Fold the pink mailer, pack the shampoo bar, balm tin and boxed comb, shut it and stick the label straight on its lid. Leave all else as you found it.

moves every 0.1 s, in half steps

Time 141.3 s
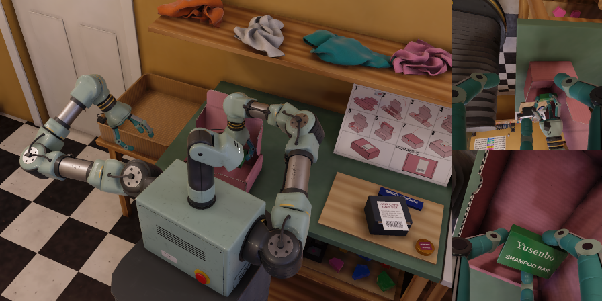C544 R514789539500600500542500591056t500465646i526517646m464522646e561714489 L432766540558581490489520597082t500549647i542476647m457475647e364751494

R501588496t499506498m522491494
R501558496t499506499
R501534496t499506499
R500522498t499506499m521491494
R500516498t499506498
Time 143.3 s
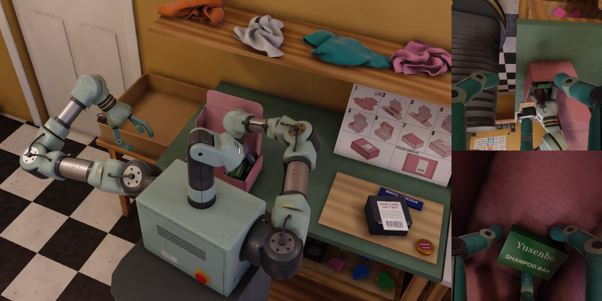C544 R514806539500600500541500591074t500456646i537522646m458525646e561724491 L432766541558581490489520597082t500549647i542476647m457475647e364751494

Rm503498500
hold
hold
R500474498t500501500i498499500m502499500
R501444496t500506500i493496499m507496499
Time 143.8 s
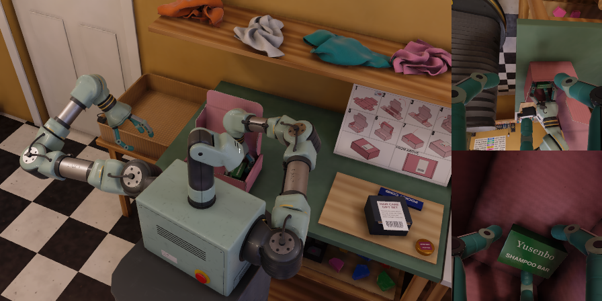C544 R514805539500600499541501591073t500456646i539522646m461523646e561723491 L432766541558581490489520597082t500549647i542476647m457475647e364751494

R501402494t500501500i498499500m502499500
R500372486t500506499i492496499m508495499
R499370459t500499501i502501501m499500501
R500386429
R514418397t500498501
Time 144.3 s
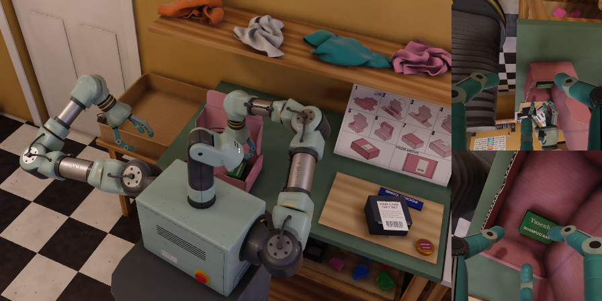C544 R514781532500600500541500591066t500458647i535520646m465520647e564706486 L432766540558581489489520597082t500549647i542476647m457475647e364751494

R535442382
R573464385
R606474397
R632482410500502500500
R643486418e626496407
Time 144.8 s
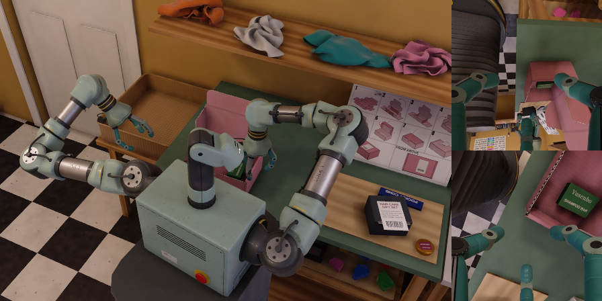C544 R533774510500600501542499591067t500458647i536521647m464521647e584694471 L433766541558581489489520597082t500549647i542476647m457475647e364751494

R649492425498506500500
R651496429498508500500
R654498434498510500500
R654500436498512500500
R656500436498512500500
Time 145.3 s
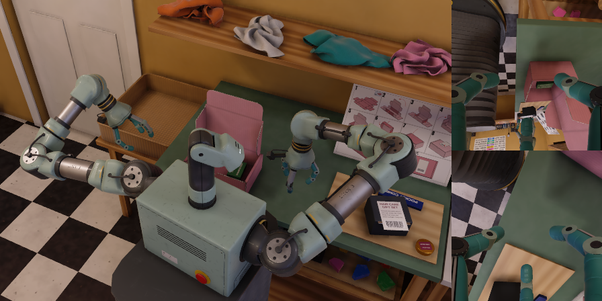C544 R562773498500600500547500588067t500458647i536521647m464521647e609696447 L433766540558581490489520597082t500549647i542476647m457475647e364751494

R656500436500512500500
R656500436500512498500
R653500438500512498500e557542382
R653500438498512498500
R653500438498512500500
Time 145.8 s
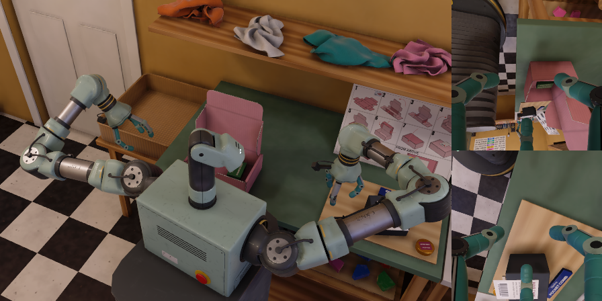C544 R595773485500600501554500584067t500458647i536521647m464521647e623703421 L432766540558581490489520597082t500549647i542476647m457475647e364751494

R655500438498512500500
R655498438500512500500
R655498438500512498500
R654500436500512498500
R654500436500512498500
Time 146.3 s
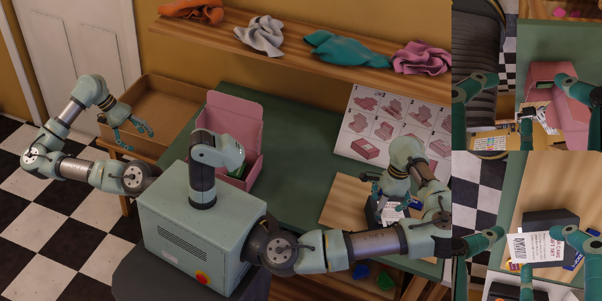C544 R631774471500600500562500578067t500458647i536521647m464521647e627711402 L433766540558581490489520597082t500549647i542476647m457475647e364751494

R653500438500512498500
R651502439500512498500
R642512444498512498500
R616540454498512500500
R583566466500510498500
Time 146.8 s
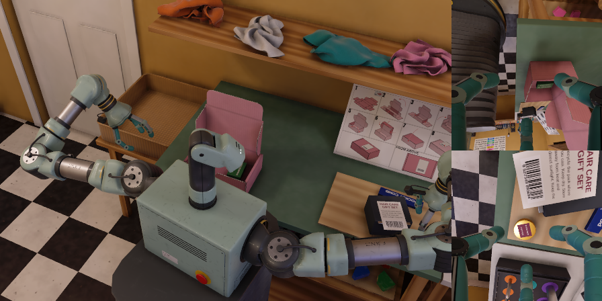C544 R660778460499600500569501573067t500458647i536521647m464521647e629718397 L433766540558581490489520597082t500549647i542476647m457475647e364751494

R546558480500508498500
hold
R505508497
hold
hold
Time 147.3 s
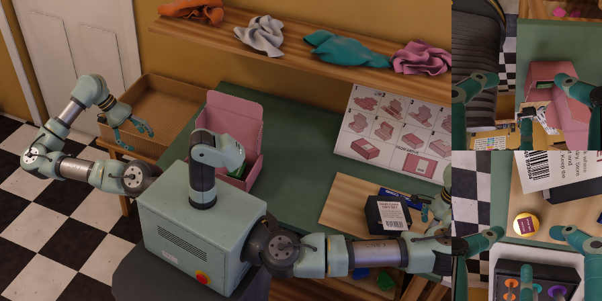C544 R664784458500600500571500571067t500458647i536521647m464521647e629721397 L433766540558581490489520597082t500549647i542476647m457475647e364751494

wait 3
R498498500
hold
hold
R500530498
R505560497
R505580497
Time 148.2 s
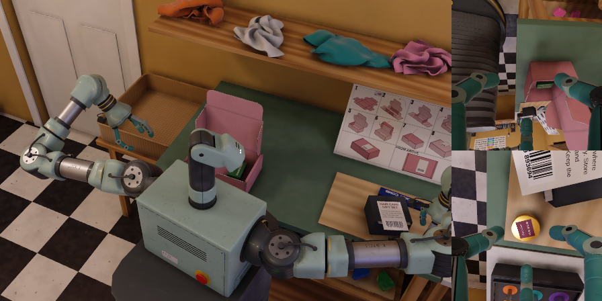C544 R665790458500600500571500571067t500458647i536521647m464521647e630723397 L433766540558581490489520597082t500549647i542476647m457475647e364751494

R504580499
R500564498
R500550498
R498538498
R498534498
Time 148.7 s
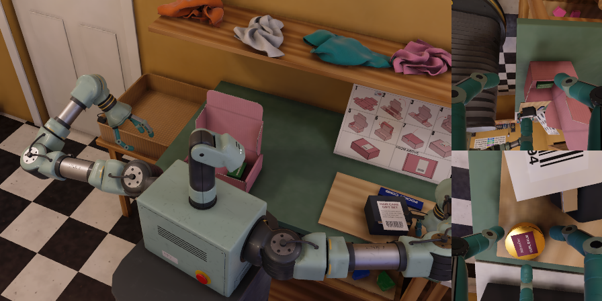C544 R665803458500600500571500571067t500458647i536521647m464521647e630729399 L433766540558581490489520597082t500549647i542476647m457475647e364751494

R498522500
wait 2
Rm500501500
hold
Ri500501500
Rt500509500i493496500m508497500
Rt500512500i490494500m511495500
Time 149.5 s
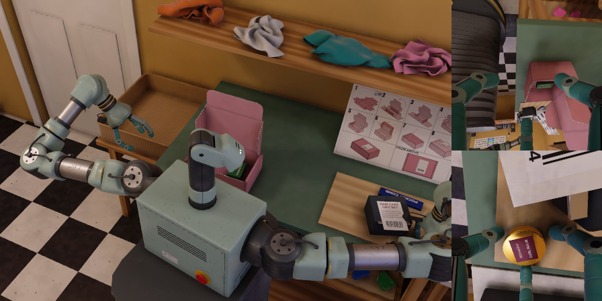C544 R665805459500600500571499571066t500460647i536520646m464520647e630731399 L433766540558581490489520597082t500549647i542476647m457475647e364751494

Rt500513500i490494500
Rt500506500i495497500m505497500
Rt500503499i497499499m504498499
Rt500508496i490494496m510493496
Rt500513495i484491494m517490494
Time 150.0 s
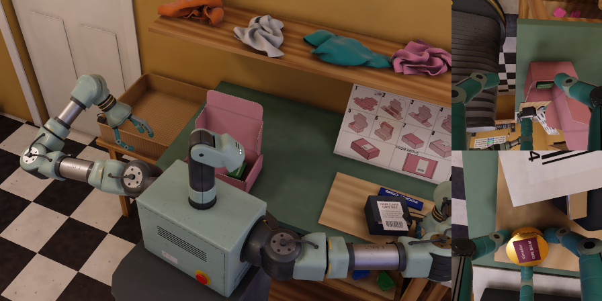C544 R665805459500600500571500571051t500468647i529517646m470517646e630731399 L433766540558581490489520597082t500549647i542476647m457475647e364751494

Rt500514495i483490493m518489493
hold
Ri484491494m517490494
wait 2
R498488498
R498470498500498502500e498480502
R498424498500492500500
R496380499500484500500
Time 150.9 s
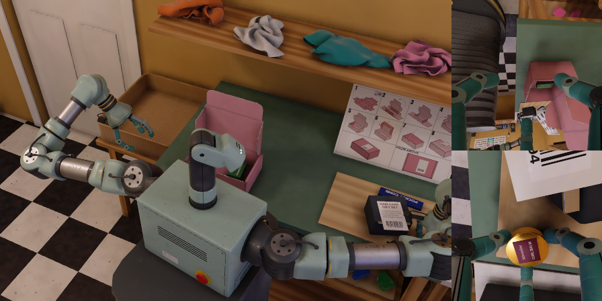C544 R665803458500600500570500571050t500468646i529516646m470517646e630728399 L433766540558581490489520597082t500549647i542476647m457475647e364751494

R485360503500478500500
R468368509500474500500
R433404523500472500500
R398442535500472500500
R372472546500474500500
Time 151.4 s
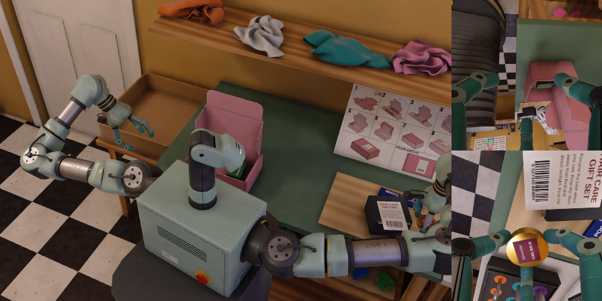C544 R656777462501600500555499583050t500468646i529516646m470517646e629719396 L433766540558581490489520597082t500549647i542476647m457475647e364751494

R357486552500474502500
R348492556500474502500
R346494556500474502500
R346494556500474500500e492468566
R346494554500474502500e489464575
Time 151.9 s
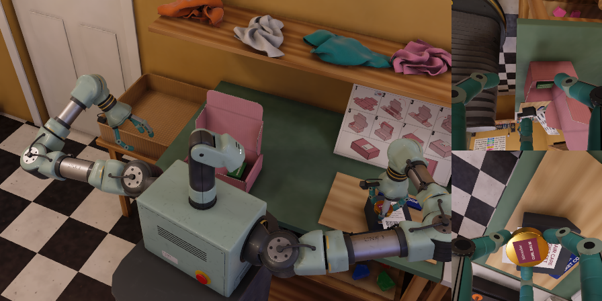C544 R625776474501600500539499592050t500468646i529516646m470517646e628714403 L433766540558581490489520597082t500549647i542476647m457475647e364751494

R346494554500474502500
R348496554500474502500
R348496554500474500500
R348496554500474500500
R348496554500474502500
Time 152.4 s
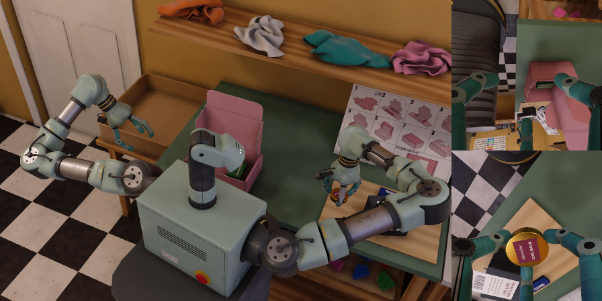C544 R595775485501600500522500598050t500468646i529516646m470517646e623706424 L433766540558581490489520597082t500549647i542476647m457475647e364751494

R348494554502474502500
R348494554502474502500
R348496554502474502500m518491494
R348496554500474502500
R348496554500474502500
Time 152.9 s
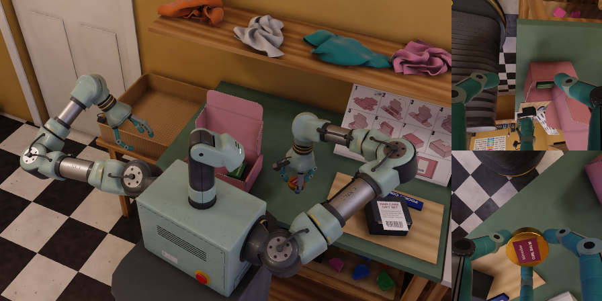C544 R560775498500600500501500600050t500468646i529516646m471517646e609700450 L432766541558581490489520597082t500549647i542476647m457475647e364751494

R349498559502480500500e396498618
R351502561502484500500
R354504566
R356506570
R361508575
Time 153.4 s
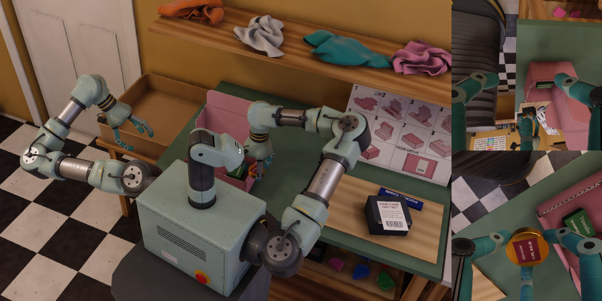C544 R528775512501600500491500600050t500468646i529516646m471517646e584699473 L432766541558581490489520597082t500549647i542476647m457475647e364751494

R366512580
R380518594
R398522604
R427520591
R454516567
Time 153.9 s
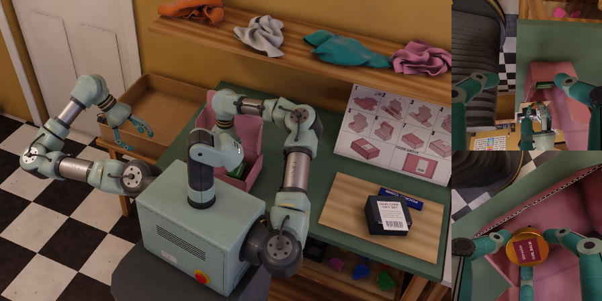C544 R503780532500600499491501600050t500468646i529516646m471517646e557707488 L432766541558581490489520597082t500549647i542476647m457475647e364751494

R471512550
R480510543
R479508541e456554519
R480508531502498500500e471594523
R488504520502500500500e487596518
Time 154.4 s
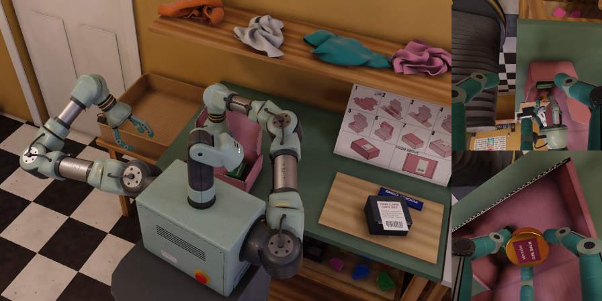C544 R497782542500600500490500600050t500468646i529516646m471517646e547717492 L432766540558581490489520597082t500549647i542476647m457475647e364751494

Re494568511
hold
R502496498m517490493
hold
hold
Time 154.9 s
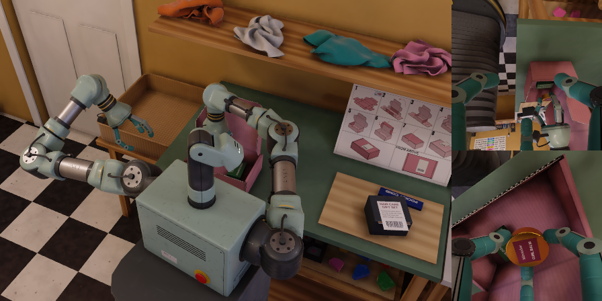C544 R497783543500600500491500600050t500468646i529516646m471517646e547725493 L432766540558581490489520597082t500549647i542476647m457475647e364751494

hold
hold
R503496494
hold
hold
hold
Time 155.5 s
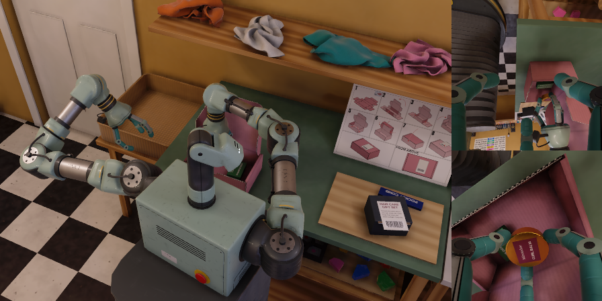C544 R497783543500600500490500600050t500468646i529516646m471517646e548725493 L432766540558581490489520597082t500549647i542476647m457475647e364751494

R506538499503500507500
R510580500506500513500
R510606500505500515500
R506602499
R503574496
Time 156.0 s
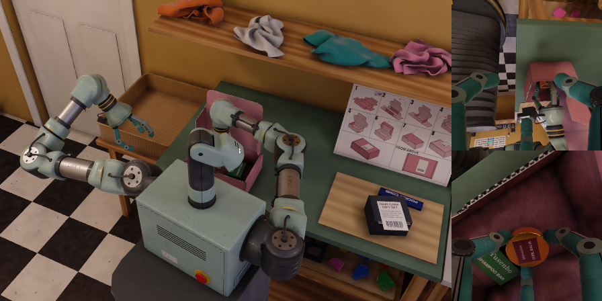C544 R499799544493600503491497599050t500468646i529516646m471517646e553737493 L433766541558581490489520597082t500549647i542476647m457475647e364751494

R501546496
R501526496
R501520496
hold
R502506498
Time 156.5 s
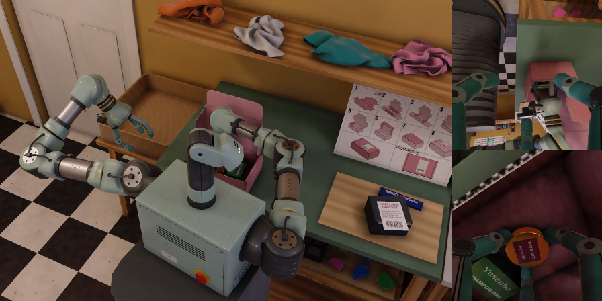C544 R498805544493600503491496599050t500468646i529516646m471517646e553742492 L432766541558581490489520597082t500549647i542476647m457475647e364751494

hold
R500498498
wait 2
Rt500507498i491496497m509495497
Rt500499500i499500500m501500500
Rt500498500i501501500m499501500
Rt500497500i502501500m498501500
Rt500497500i503502500m497502500
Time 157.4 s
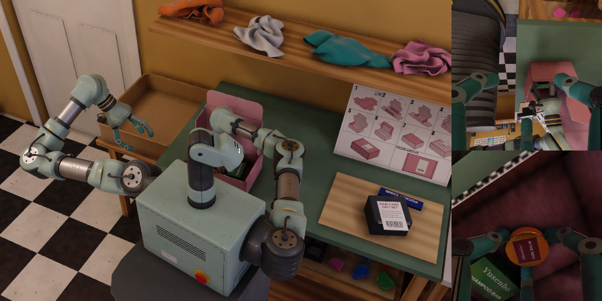C544 R498806544493600503491496599054t500466646i531517646m469518646e553742492 L432766540558581490489520597082t500549647i542476647m457475647e364751494

Rt500493500i506503500m494503500
Ri505503500m493504500
Rm493504500
hold
Rm496502500
